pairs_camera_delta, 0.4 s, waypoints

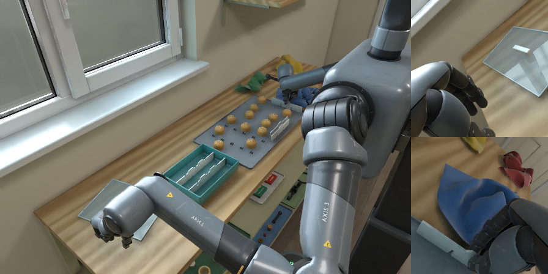R 421 -188 1531, 2 81 59, 64 -46 62, 0, tips 17 38 124, 24 54 125, 6 54 124, -13 40 66. L -213 251 735, 1 81 59, 77 37 -52, 29, tips 17 -24 123, 26 -70 125, 6 -70 124, -13 -40 67. Base. Camera 801, -1 -81 -59

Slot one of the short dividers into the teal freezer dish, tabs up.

R: position x=-2 y=-24 z=-20 rotation rx=+0.0 ry=-0.4 rz=-0.3 thumb thumb_x=+2 thumb_y=+20 thumb_z=-8 index index_x=-1 index_y=-11 index_z=-4 middle middle_x=+0 middle_y=-8 middle_z=-5 ring ring_x=+0 ring_y=+0 ring_z=-5 | L: position x=+0 y=+0 z=+0 grip=+1 thumb thumb_x=+0 thumb_y=+0 thumb_z=+0 index index_x=+0 index_y=+0 index_z=-1 middle middle_x=+0 middle_y=+0 middle_z=+0 ring ring_x=+0 ring_y=+0 ring_z=+0 | base forward=+0 left=+0 turn_left=+0.0
